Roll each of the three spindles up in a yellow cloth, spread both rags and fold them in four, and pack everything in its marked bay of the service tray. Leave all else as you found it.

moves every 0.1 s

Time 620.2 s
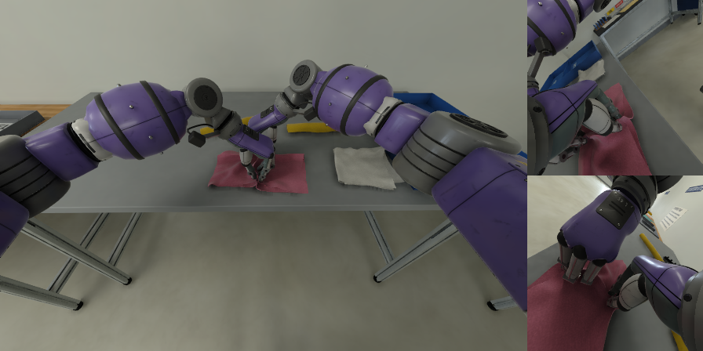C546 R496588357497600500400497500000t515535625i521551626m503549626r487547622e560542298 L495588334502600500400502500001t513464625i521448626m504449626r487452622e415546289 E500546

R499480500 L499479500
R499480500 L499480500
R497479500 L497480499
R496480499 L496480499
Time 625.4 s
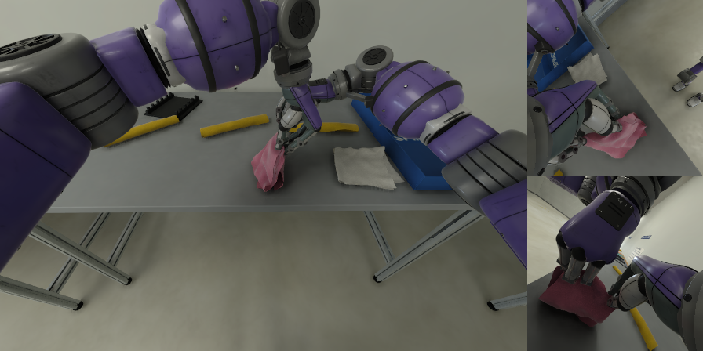C546 R511566357454589500411454500000t515535625i521551626m503549626r487547622e577546292 L510566334457590500410457500001t513464625i521448626m504449626r487452622e447523299 E500546

hold
R500500500500500500500
hold
R501500500 L501501500
R505502500 L506503500e505498500
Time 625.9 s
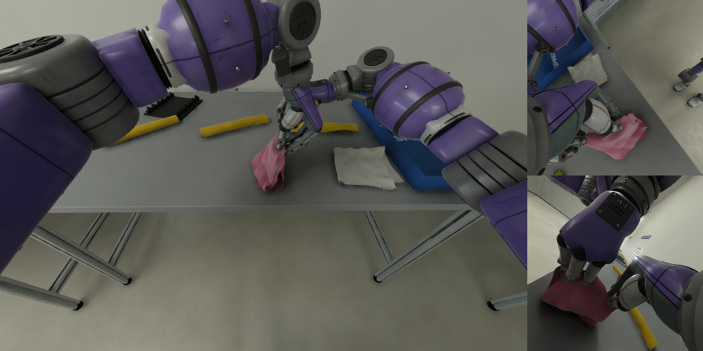C546 R512567357454589500411454500000t515535625i521551626m503549626r487547622e578546292 L510567334457590500410457500001t513464625i521448626m504449626r487452622e447523299 E500546

R510505500 L511505500500500499500e508499500
R517509500500500499500 L517508500
R522512500e508500496 L521512500500500499500
R524514500500500498500 L524514499500500498500
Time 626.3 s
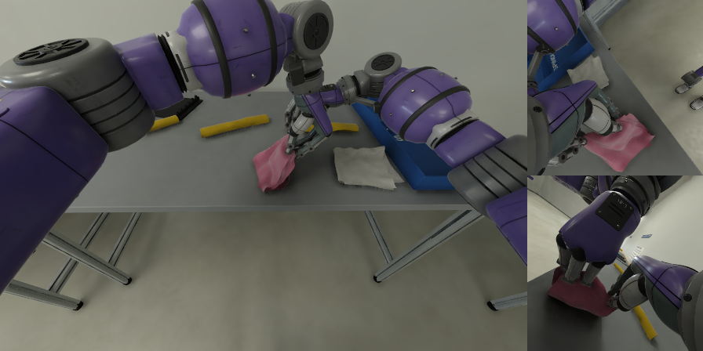C546 R517569357454589500411454500000t515535625i521551626m503549626r487547622e580547291 L516570334458591500409458500001t513464625i521448626m504449626r487452622e453524299 E500546

R523515500500500497500 L523515499500500497500
R521517500500500496500 L521517500500500496500
R520518500500500495500 L520518500500500495500
R520518500500500494500 L520518500500500494500
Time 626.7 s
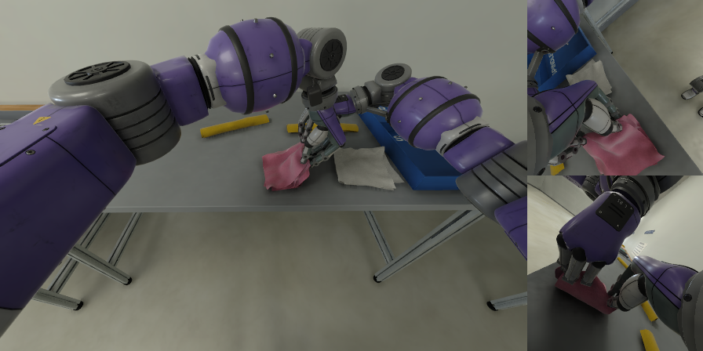C546 R528577357459591500409459501000t515535625i521551626m503549626r487547622e583548289 L527578334463593500407463500001t513464625i521448626m504449626r487452622e459529299 E500546

R520519500500500494500 L520519499500500494500
R520518500500500493500 L520518500500500493500
R519517500500500492500 L519517500500500492500
R516513500500500493500 L516514500500500493500
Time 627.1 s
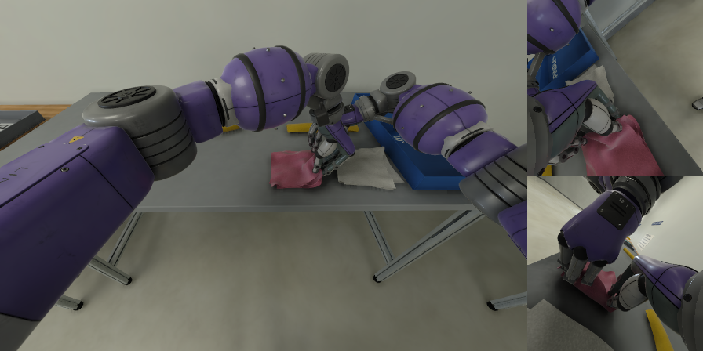C546 R537585357468595500405468501000t515535625i521551626m503549626r487547622e584549288 L536585334473596499404473501001t513464625i521448626m504449626r487452622e463535299 E500546

R512510500500500495500 L511510500501500495500
R507505500500500497500 L506505500
L502502500500500499500
hold
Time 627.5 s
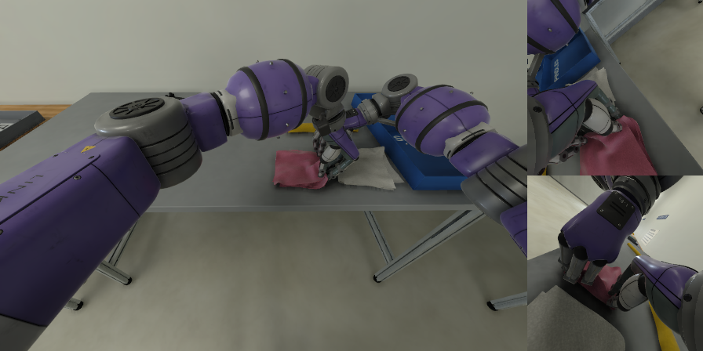C546 R540588357473596500404473501000t515535625i521551626m503549626r487547622e584549288 L539588334477597500403477501001t513464625i521448626m504449626r487452622e464537298 E500546

hold
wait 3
R499500501
hold
hold
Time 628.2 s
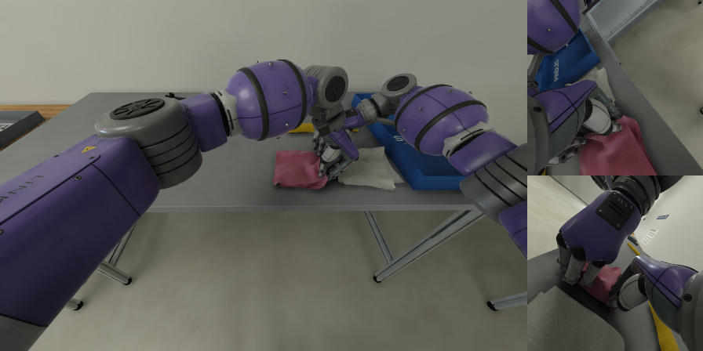C546 R540588357473596500404473500000t515535625i521551626m503549626r487547622e584548288 L539588334477597500403477501001t513464625i521448626m504449626r487452622e464537298 E500546

hold
R501500500t501511497i500495498m501497498r500502500 L501499499t503490497i500505499m500501499r500499500
R502499500t500501499i500506501m500509500r499512501 L502499499t502501499i500494500m500491500r499488501
R503499500t500489499i500518501m500516500r499522501 L503499500t502512500i500483500m500481500r500479500
R503499500t500483499i499522500m500519499r500523500 L503499500t502517499i500480499m500484499r500478499
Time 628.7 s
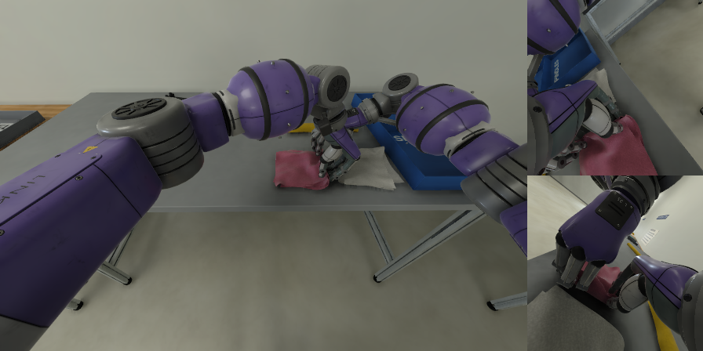C546 R541588357473596500404473501015t515531625i521561627m504560626r486563623e584548288 L540588334477597500403477501017t515470625i521438626m504436626r487437623e465537298 E500546

R503499500i500519499m500514499r501513499 L503499500t501515500i500483499m500485499r501487499
R502499500i500509499m500511499r501508499 L502499500r501492499
R502499500 L502499501t500503500i500497500
R503499500 L502499501
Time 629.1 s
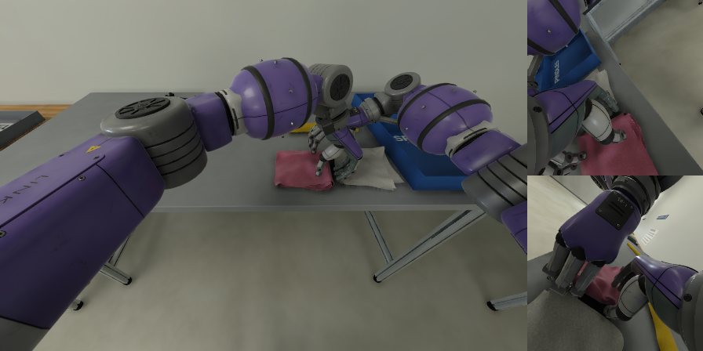C546 R542587357473596500404473500040t515519624i521575626m504574625r487574621e584548288 L541587334477597500403477501040t515481624i521425625m504426625r488426621e466537298 E500546

R503499500 L503499500
R502499500
R502499500 L502499500
R502499500 L502499500
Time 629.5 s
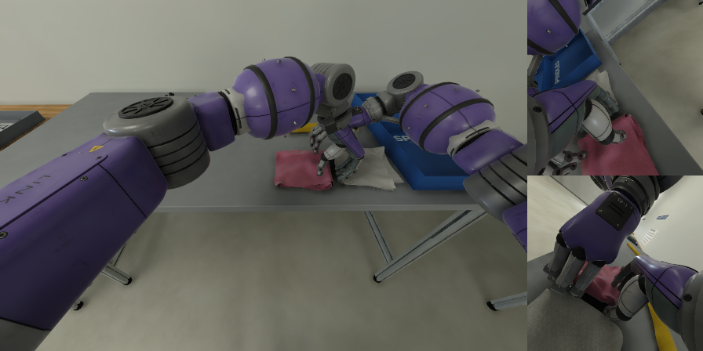C546 R543587357473596500404473501041t515519624i521575626m504575625r487574621e584548288 L542587334477597500403477501040t515481624i521425625m504425625r488425621e467537298 E500546

R502500500
L501500500
hold
hold
R500494499500500499500 L500494500500500498500
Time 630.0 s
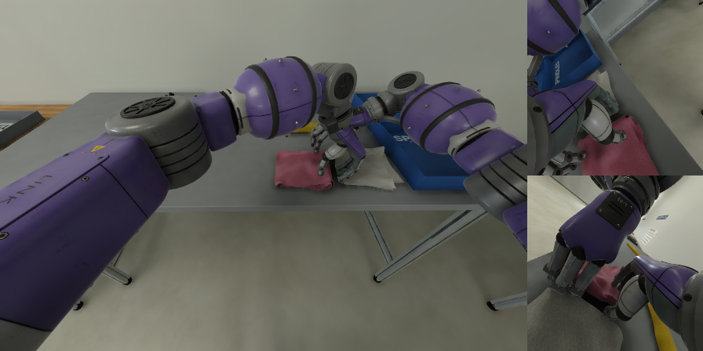C546 R543587357473596500404473501041t515519624i521575626m504575625r487574621e584548288 L542587334477597500403477501040t515481624i521425625m504425625r488425621e468537298 E500546

R501488499500500497500 L501488500500500497500e495491502
R503481500500501495500e506485500 L499481500500498495500e489486503
R505477500499503494500 L498477500500497494500e483483503
R507475500499505493500 L494475501500495493500
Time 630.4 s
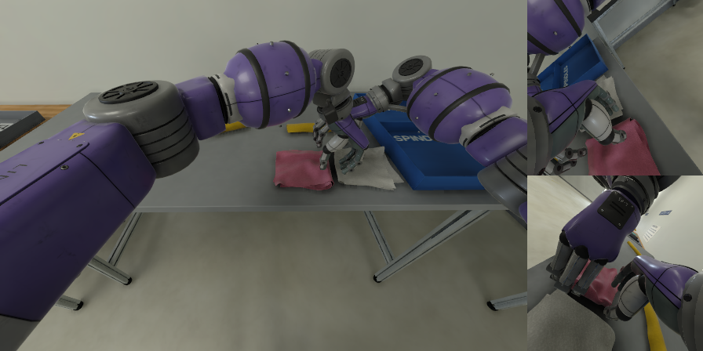C546 R545579357479598501402479502041t515519624i521575626m504575625r487574621e587542288 L542580334484599500401484498040t515481624i521425625m504425625r488425621e463532299 E500546

R507477499499507493500 L492477501500493494500
R508476500500508493500 L491477502501492494500
R508477500500508494500 L491478501501492494500
R507482500499507495500 L493482501500493494500
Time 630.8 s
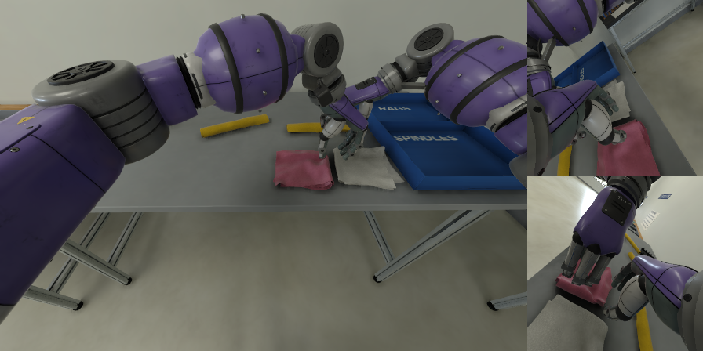C546 R548571357488599502401488512041t515519624i521575626m504575625r487574621e591537286 L539571334491600500401491489040t515481624i521425625m504425625r488425621e454528300 E500546

R505487500499505496500 L495487501500495496500
L497493501500498498500
R501498500
hold
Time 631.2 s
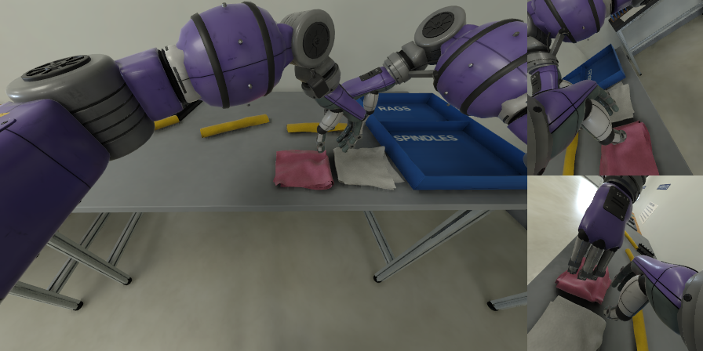C546 R550566357493600501402493518041t515519624i521575626m504575625r487574621e592535286 L538566335497600500401497483040t515481624i521425625m504425625r488425621e450527300 E500546

hold
R500500500500502499500t500498500i500502499m500503500r500503500 L495500501500496500500t500503500i500498500m500497500r500497500
R500499500500503499500t500496500i500505499m500505500r500505500 L489499502500491499500t500505500i500495500m500495500r500495500
R500498501500505500500t500496500i500504500r500505500 L481497503500487499500
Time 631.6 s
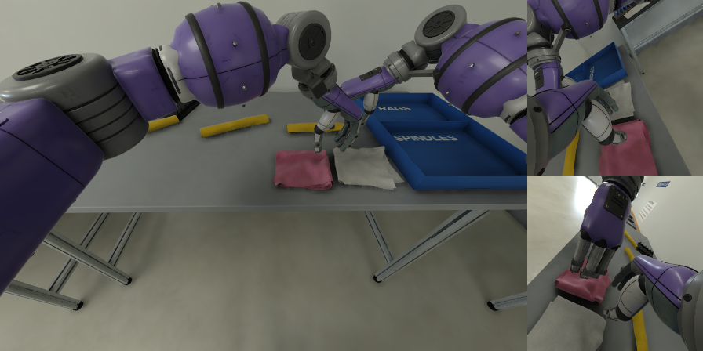C546 R550566357494600501402494520044t515517624i521577625m504577625r487577621e592535285 L535566335497600499403497477045t515483624i521423625m504423625r488423621e447527300 E500546

R500498501500507500500 L476496505500484500500e474490497
R501498501500507499500 L474496505500482500500e473488496
R501498501500507499500 L475496505500482499500e474488495
R501498501500507500500 L474496505500482499500e477491495
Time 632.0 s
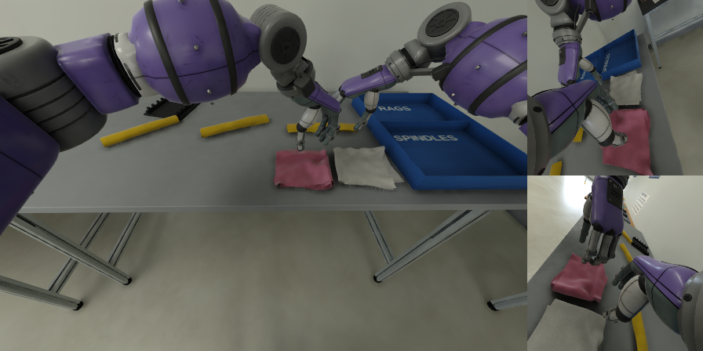C546 R550565358495600502405495530049t515515624i521579626m504579625r487580621e594534284 L525565337498600499411498454050t515485624i521421625m504421625r488421621e436522298 E500546

R501497500500507500500 L474495506501481500500
R501498500500507499500 L474496505500482500500
R501497501500508499500 L474496505500482500500
R500497501500508500500 L474496505500482500500
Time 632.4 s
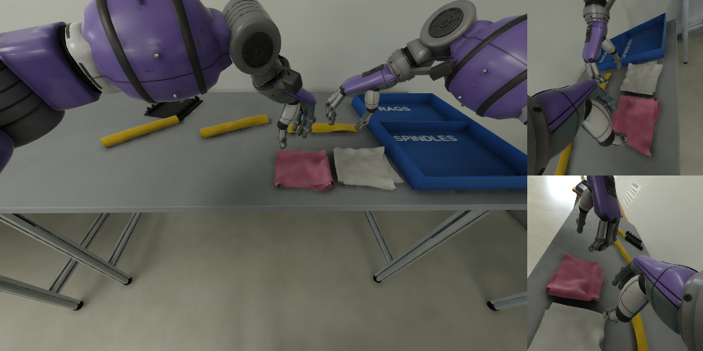C546 R551565358496600502408495539049t515515624i521579626m504579625r487580621e597534282 L515563339499600499425499434050t515486624i521421625m504421625r488421621e427520295 E500546

R500497501500507500500 L475496505501482500500
R501498501499507500500 L474496506501481499500
R501498501499507499500 L474496505500482499500e486493493
R499499501500508499500e505495496 L475498505500482500500e487491493
